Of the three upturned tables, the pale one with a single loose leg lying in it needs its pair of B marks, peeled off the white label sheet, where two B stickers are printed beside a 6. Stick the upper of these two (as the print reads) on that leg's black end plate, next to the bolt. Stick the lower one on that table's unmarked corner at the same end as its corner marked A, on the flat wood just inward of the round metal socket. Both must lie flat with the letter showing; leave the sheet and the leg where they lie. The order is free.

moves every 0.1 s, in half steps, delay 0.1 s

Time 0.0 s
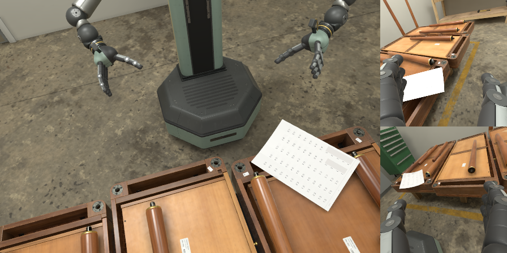C554 R417691448558530425419524447126t500425645i523574647m500574647r477574647e414639557 L571691448432527432438529573126t500576645i523426647m500426647r477426647e607637564

hold
Ri500503499r500503499
Ri500511495r500511495
Ri500517491r500517491
Ri500519489r500519489
Ri500517489r500517489
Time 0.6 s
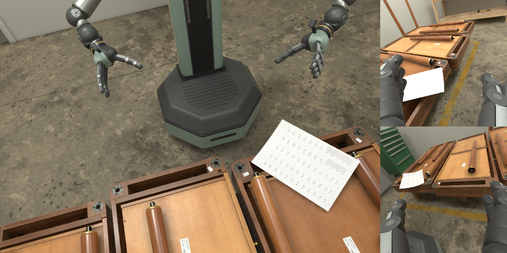C554 R417691448558530425419524447126t500425645i523588639m500574647r477588639e414639557 L571691448432527432438529573126t500576645i523426647m500426647r477426647e607637564

Ri500512491r500512491
Ri500509493r500509493
hold
hold
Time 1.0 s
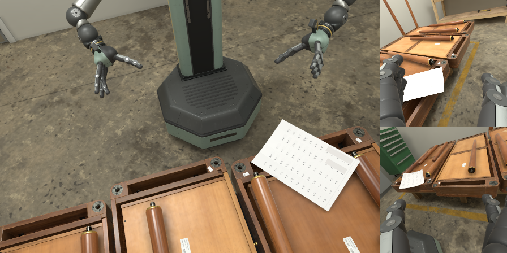C554 R417691448558530425419524447126t500424645i523602630m500574647r477602630e414639557 L571691448432527432438529573126t500576645i523426647m500426647r477426647e607637564

R504496499498498498500t500504500m500496500 L503500506
R510490497493492495500t500507500m500493500 L508500515
R516488496489486492500t500510500m500490500 L514498524
R519490493482478487500t500511500m500490500 L519498532
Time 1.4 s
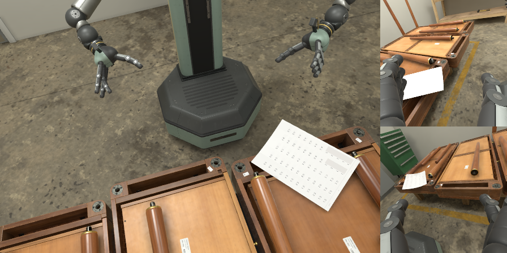C554 R419690447563525427423524441118t500431645i523603629m500567647r477603629e411640555 L573691451432527432438529573126t500576645i523426647m500426647r477426647e607636566

R525492492480474485500t500510500m500490500e437504459 L522500537
R527492490478474487500t500508500m500489500e428496454 L522500537
R533492491476472489500t500506499m500489499e434498449 L522498537
R537492488476472491500t500506499m500489499e433496443 L522498537
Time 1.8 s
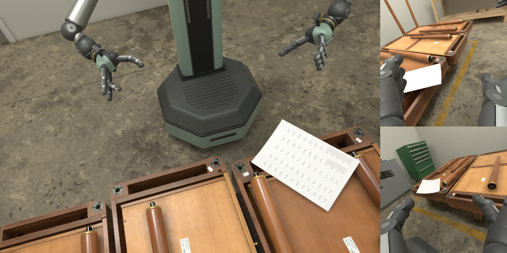C554 R425687446578507438438519424095t500441646i523603629m500554647r477603629e398640545 L578691459432527432438529573126t500576645i523426647m500426647r477426647e608631571

R541492488477472493500t500506499m500489498e436496437 L519500536
R543492488477472493500t500507500m500489495e447500431 L516500528
R544492485475474496500t500508500m500489490e451500426 L511500519
R548490485475474498500t500509500m500489487e450494424 L508500513
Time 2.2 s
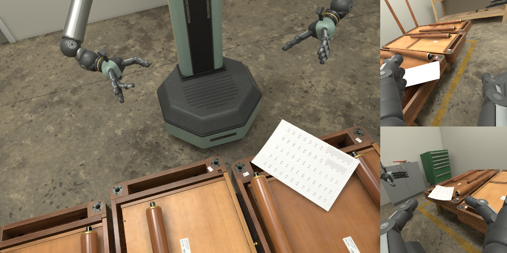C554 R435685443589493455456506411074t500448645i523603629m500539642r477603629e385640531 L581691465432527432438529573126t500576645i523426647m500426647r477426647e609627574

R551490486473474498500t500509496m500490489 L505500509
R553492486473474498500t500509493m500490493
R552492484474474500500t500509490m500490497
R554490484472474502500t500509488m500493499
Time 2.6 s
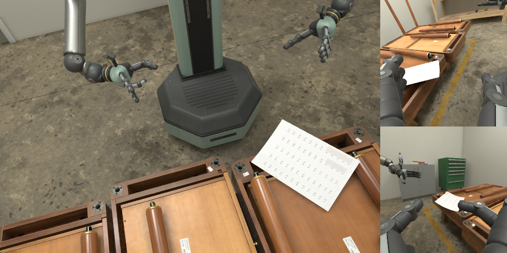C554 R447683440596485476474488404050t500459640i523603629m500527631r477603629e379640513 L582692466432527432438529573126t500576645i523426647m500426647r477426647e609627575

R554490484472476504500t500510489m500495500
R554492484472476504500t500510493m500495500
R554490484470476504500t500508497
R556490482470476504500t500507500m500497500
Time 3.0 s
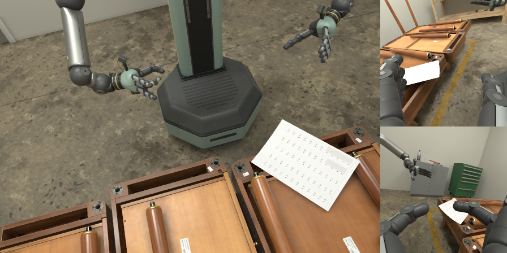C554 R459681437599484497492467406033t500470628i523603629m500521630r477603629e378640496 L582692466432527432438529573126t500576645i523426647m500426647r477426647e609627575

R556490484471478506500t500506500
R556490484471478506500t500506500
R558490483469478507500
R558490481469480509500t500504500
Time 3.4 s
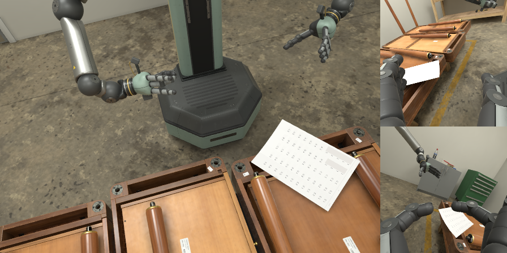C554 R472680433598490516509447416025t500477629i523603629m500519630r477603629e382640480 L582692466432527432438529573126t500576645i523426647m500426647r477426647e609627575

R556490484469480509500t500500499i500499501m500497499r500499501e513486435
R556490486469480509500i500497503m500496499r500497503e513484435
R554490484469482509500t500501500i500500499m500500501r500500499e522490442
R556490484469484509500t500502500i500499500m500498499r500499500
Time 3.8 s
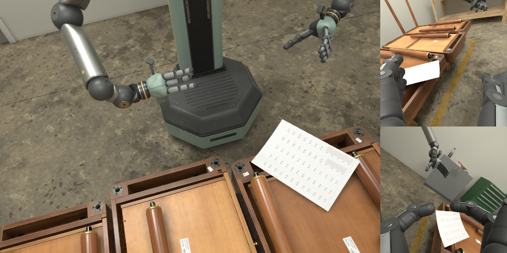C554 R484678430595502532524430433022t500477628i523601631m500517630r477601631e386638466 L582692466432527432438529573126t500576645i523426647m500426647r477426647e609627575

R554490484469484509500t500502501i500502498m500502501r500502498
R554490484469482509500
R555490486469482511500
R555490486467484511500
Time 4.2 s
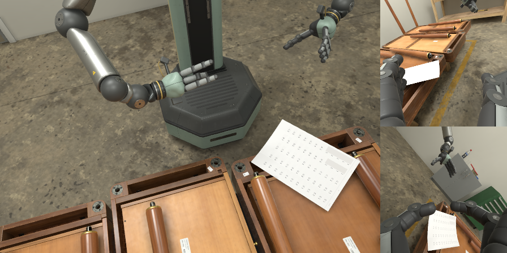C554 R496677426589516542536419454022t500479629i523603629m500518631r477603629e393637455 L582692466432527432438529573126t500576645i523426647m500426647r477426647e609627575

R553490486467486511500
R550490484467486511500
R551490486467486511500
R551492486465486511500
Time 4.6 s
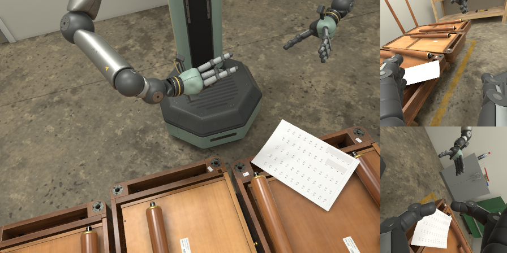C554 R508675423583534545546414480022t500479629i523603629m500519631r477603629e401635446 L582692466432527432438529573126t500576645i523426647m500426647r477426647e609627575

R549492487468486513500
R547490487468488513500
R545492489468488513500e530468457
R545492489466488513500e532464455
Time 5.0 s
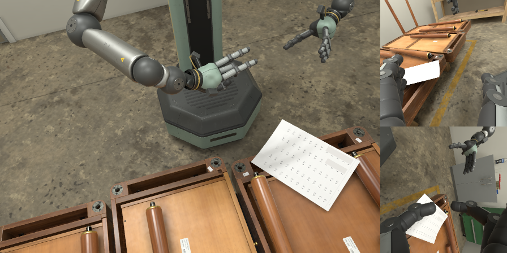C554 R518674420574552542555417506022t500479629i523603629m500519631r477603629e409630437 L582692466432527432438529573126t500576645i523426647m500426647r477426647e609627575

R543492488466488513500
R543494490468488513500 L498498500
R541494490468490513500
R539494490466490513500
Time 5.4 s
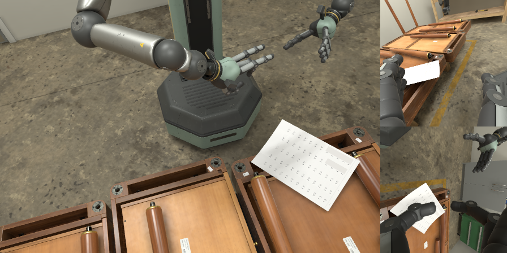C554 R528674417565569533561427530022t500479629i523603629m500519631r477603629e418625430 L582692466432527432438529573126t500576645i523426647m500426647r477426647e609627575

R537492490466490513500
R537494490468490513500
R535494493468492515500
R531496493466492515500
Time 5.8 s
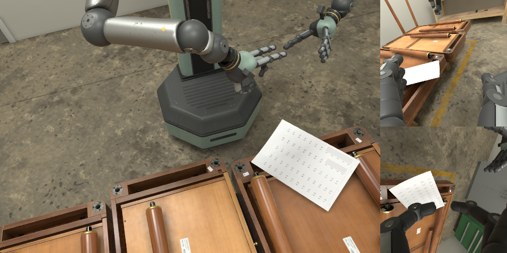C554 R536673415555581519565444551022t500479629i523603629m500519631r477603629e428620424 L582692466432527432438529573126t500576645i523426647m500426647r477426647e609627575

R529496494466492515500e545466477
R529496494466492515500e547454475
R527496492468494515500e547458479
R525498494468494515500
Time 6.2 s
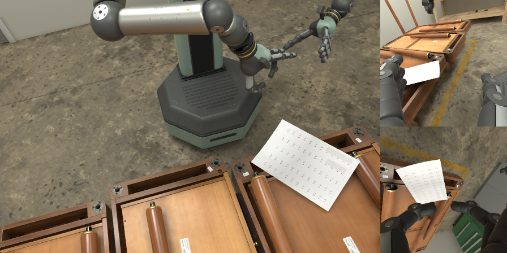C554 R543673413545590500567467566022t500479629i523603629m500519631r477603629e438612420 L582692466432527432438529573126t500576645i523426647m500426647r477426647e609627575

R523498495466494515500e559468489
R521498495466494517500e561452487
R516498496470496515500e557450490
R512498496475498512500e547456493
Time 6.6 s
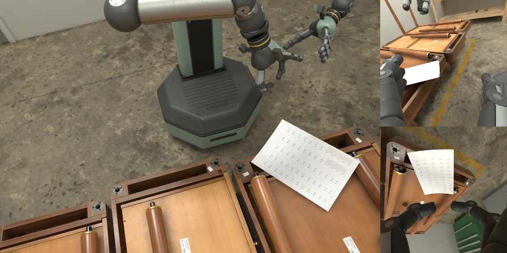C554 R548673411534592480566491574022t500479629i523603629m500519631r477603629e450603417 L582692466432527432438529573126t500576645i523426647m500426647r477426647e609627575

R512500496483498509500e540470498
R513502494e531484502
R511504494498500502500
hold
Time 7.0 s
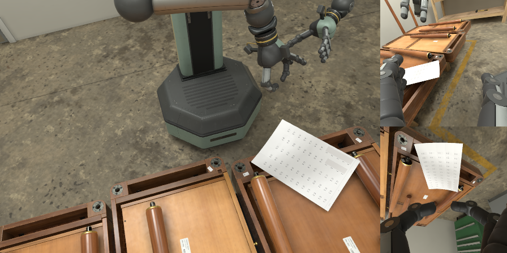C554 R550674410530592473566500575022t500479629i523603629m500519631r477603629e457599417 L582692466432527432438529573126t500576645i523426647m500426647r477426647e609627575

hold
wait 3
R496496503 L498496502
hold
hold
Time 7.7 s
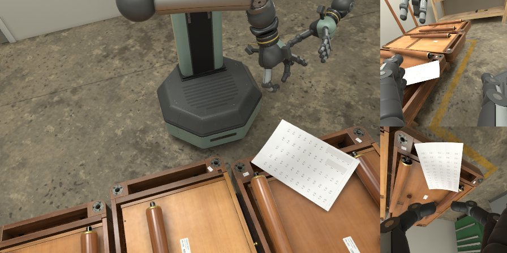C554 R550674410530592473566500575022t500479629i523603629m500519631r477603629e457599417 L582691466432527432438529573126t500576645i523426647m500426647r477426647e609626575

hold
L498500502
R498504502 L498506502
R498516502e500518500 L498514500e502516498
R498528500e500532500 L498526500e502530500
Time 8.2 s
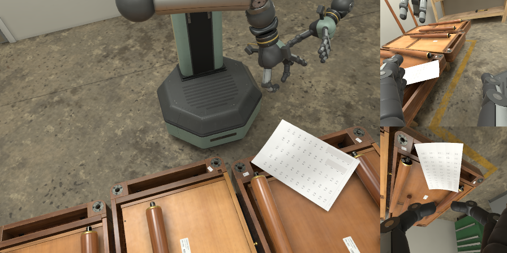C554 R550675410530592473566500575022t500479629i523603629m500519631r477603629e457599417 L582692467432527432438529573126t500576645i523426647m500426647r477426647e609627575

R498536500e500542500 L498536500e500540500
R500542500e500544502 L498542500e499544496
R498550502e500546502 L498550500e501546494
R498548502e500546502 L498548500e501546496
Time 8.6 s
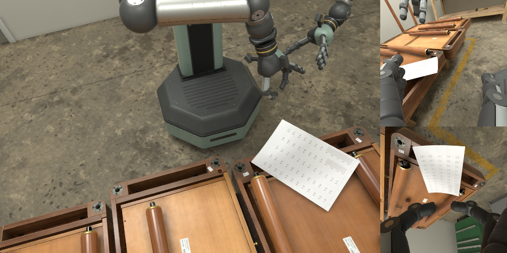C554 R550685410530592473566500575022t500479629i523603629m500519631r477603629e457610417 L582703466432527432438529573126t500576645i523426647m500426647r477426647e609637575

R498542500e500544500 L498542502e500542498
R498536500e500538500 L498536502e500540500
R498536500e500538500 L498536502e502540500
R498540502e502542500 L498540500e502542498
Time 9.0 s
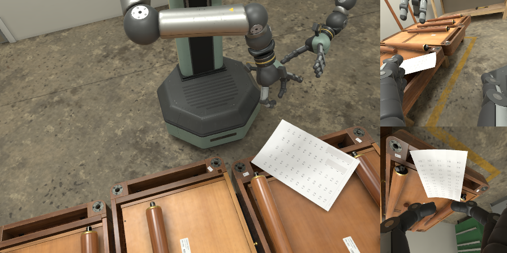C554 R550693410530592473566500575022t500479629i523603629m500519631r477603629e457617417 L582711466432527432438529573126t500576645i523426647m500426647r477426647e609644575

R498538502e502542500 L500538500e502542498
R500538502e500542500 L500538500e500542500
R500540500e500542500 L498540502e500542500
R498540500e500542500 L498542502e500542498
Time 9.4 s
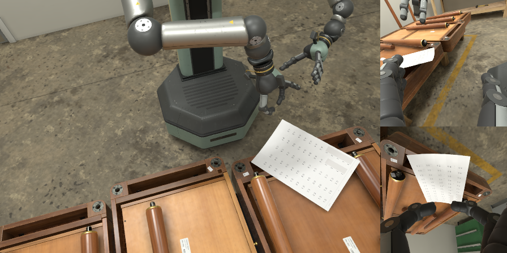C554 R551704410530592473566500575022t500479629i523603629m500519631r477603629e457628417 L582721466432527432438529573126t500576645i523426647m500426647r477426647e609655575

R498538500e500540500 L498538500e500542500
R498538500e500542500 L498538500e500542500
R498542502e500544500 L498542500e502542498
R498540502e500542500 L500540500e502542498
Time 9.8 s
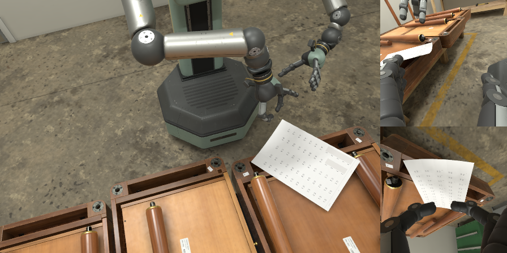C554 R550712410530592473566500575022t500479629i523603629m500519631r477603629e457635417 L582729466432527432438529573126t500576645i523426647m500426647r477426647e609662575

R498538500e500540500 L500538500e500542500
R498540500e500542500 L498540502e500544500
R498536500e502540500 L498536502e500540502
R500528502e502536500 L498528500e501538504
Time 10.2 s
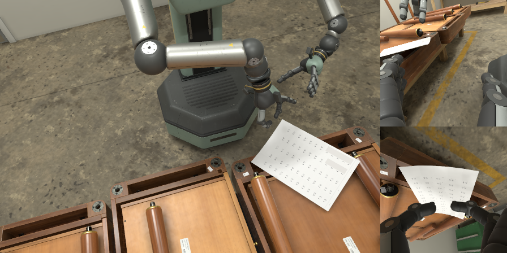C554 R550722410530592473566500575022t500479629i523603629m500519631r477603629e457646417 L582739467432527432438529573126t500576645i523426647m500426647r477426647e609673575

R500516502e502524500 L498516500e500526502
Le500512500
R498500500
L500500500
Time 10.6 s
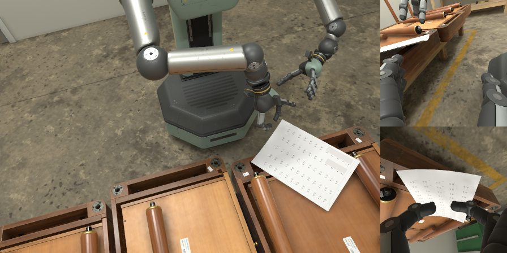C554 R550724410530592473566500575022t500479629i523603629m500519631r477603629e457649417 L582741466432527432438529573126t500576645i523426647m500426647r477426647e609677575

hold
hold
R491512509
R485528518
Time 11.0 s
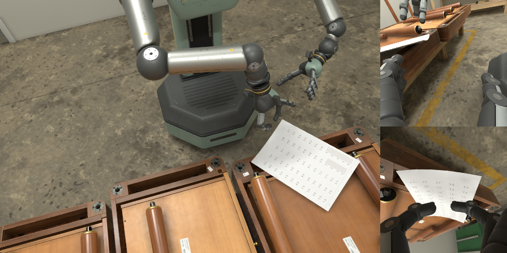C554 R550725410530592473566500575022t500479629i523603629m500519631r477603629e457650417 L582741466432527432438529573126t500576645i523426647m500426647r477426647e609677575

R478546528500502500500
R474558530
R478566528502502502500
R485570520503504504500
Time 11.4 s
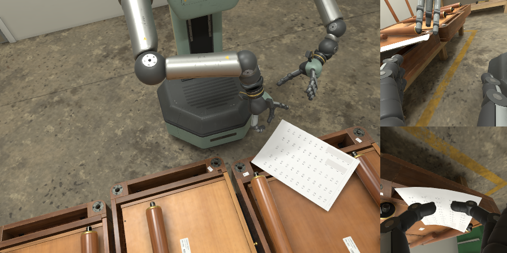C554 R545737416529592474567500574022t500479629i523603629m500519631r477603629e453657419 L582741466432527432438529573126t500576645i523426647m500426647r477426647e609677575

R499568506503506504500
R511562494502506502500
R516540487502504502500
R514514488
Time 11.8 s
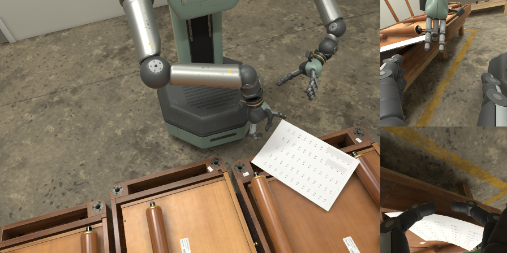C554 R547750416526593474570500571022t500479629i523603629m500519631r477603629e457663422 L582742466432527432438529573126t500576645i523426647m500426647r477426647e609677575

R514500484
R513498480
R513498476
R511498476
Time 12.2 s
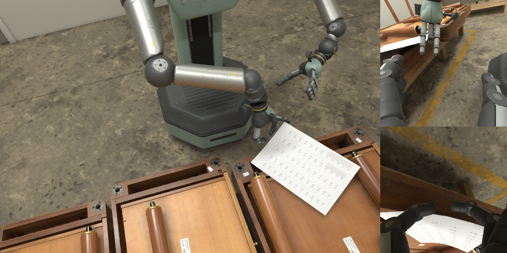C554 R550750411526593475570500571022t500479629i523603629m500519631r477603629e460663423 L582741466432527432438529573126t500576645i523426647m500426647r477426647e609677575

R508496475
R507494479
R497486494e501486494
R487472510
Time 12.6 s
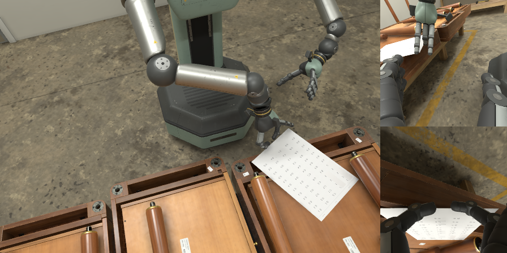C554 R551749408526593475570500571022t500479629i523603629m500519631r477603629e461661422 L582742466432527432438529573126t500576645i523426647m500426647r477426647e609677575

R496452511500502500500
R516440500500504500500
R540446486500506500500
R555466478500506500500
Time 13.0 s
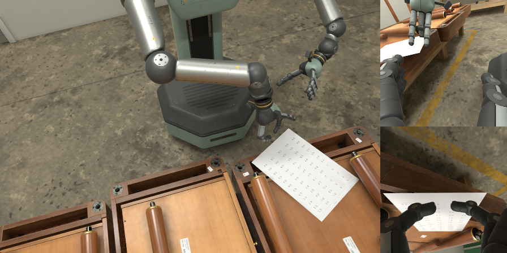C554 R554738408525593474572500570022t500479629i523603629m500519631r477603629e464656421 L582741466432527432438529573126t500576645i523426647m500426647r477426647e609677575

R555486478498506500500
R544500483
R529508490498504500500
R515510494
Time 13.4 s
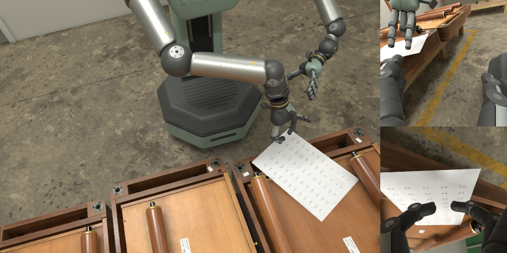C554 R564738404524593472574501567022t500479629i523603629m500519631r477603629e475654425 L582741466432527432438529573126t500576645i523426647m500426647r477426647e609677575

R506508499500502500500
hold
hold
hold
R488498512
